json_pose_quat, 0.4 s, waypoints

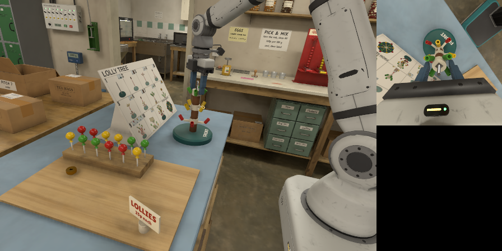R 507 -326 204, 1 0 -100, -78 62 -1, 48. Base. Camera 322 466 421, 23 -88 -42, -95 -29 8
{"arm": {"position": [0.507, -0.326, 0.204], "rotation": [0.005, -0.433, 0.901, -0.004], "gripper": 0.048}, "base": [0.000, 0.000, 0.000]}

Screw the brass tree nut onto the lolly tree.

{"arm": {"position": [0.508, -0.324, 0.239]}}
